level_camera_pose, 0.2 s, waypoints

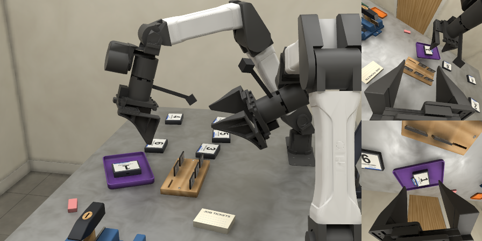R -96 410 1020, -26 96 -8, 25 -1 -97, 75. L 69 324 912, -88 47 11, -1 -23 97, 75. Camera 512, -1 34 94, 100 3 0
R476603505474596492525499403075 L517581478412547511499477597075

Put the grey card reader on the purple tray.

R477603505475596492525499403075
